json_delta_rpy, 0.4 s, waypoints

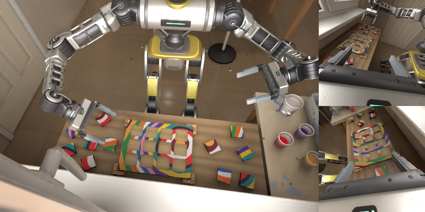R 503 -224 941, 9 79 -61, 99 -13 -2, 110. L 355 261 1043, 16 -91 -37, -99 -17 -2, 110. Base. Camera 842 13 1643, -54 -6 -84, -10 100 -2

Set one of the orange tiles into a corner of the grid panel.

{"right": {"position": {"x": 17.8, "y": -19.4, "z": -26.6}, "rotation": {"roll": -8.9, "pitch": -0.3, "yaw": 1.8}}, "left": {"position": {"x": 0.0, "y": 0.0, "z": -0.3}}, "base": {"forward": -0.2, "left": 0.0, "turn_left": 0.0}}
